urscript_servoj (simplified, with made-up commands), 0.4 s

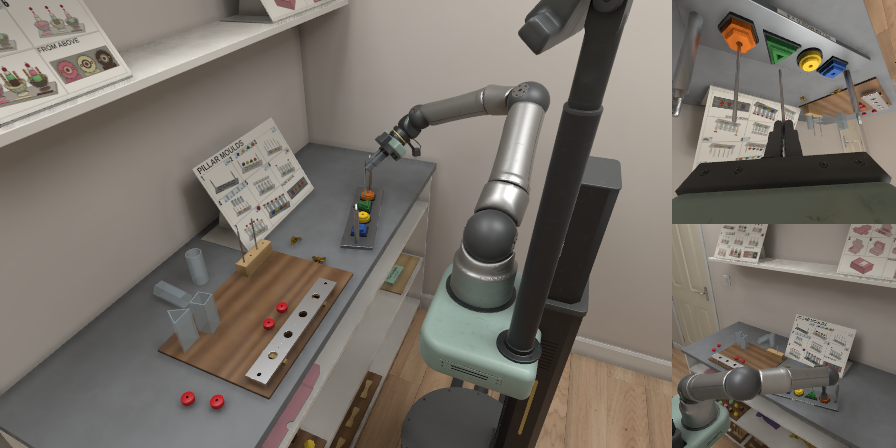R joints 97 56 65 95 4 54 -94, 471 -335 992, 57 55 -61, -70 71 0, 3. Torso joints 508. Camera -29 874 1671, 38 -73 -57, -90 -43 -5
servoj([1.7001, 0.9834, 1.1277, 1.6639, 0.0754, 0.9397, -1.6486])
rq_move(247)
set_torso([0.508])

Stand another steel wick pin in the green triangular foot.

servoj([1.6984, 0.9999, 1.1151, 1.6796, 0.0621, 0.9122, -1.6648])
rq_move(255)
